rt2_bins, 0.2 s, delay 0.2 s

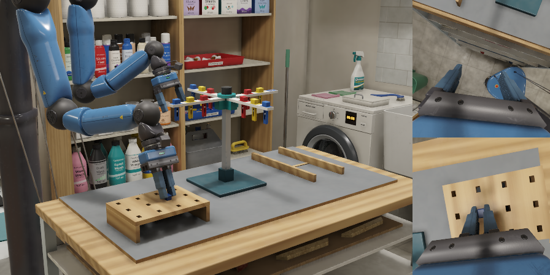R 532 -436 86, 30 -30 -90, -71 -71 0, 16. L 422 196 197, 36 -16 -92, -60 -80 -9, 84. Base. Camera 843 -1802 612, -14 96 -26, 99 15 0

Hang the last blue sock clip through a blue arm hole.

0 128 128 136 128 128 128 236 128 128 128 128 128 128 26 128 128 128
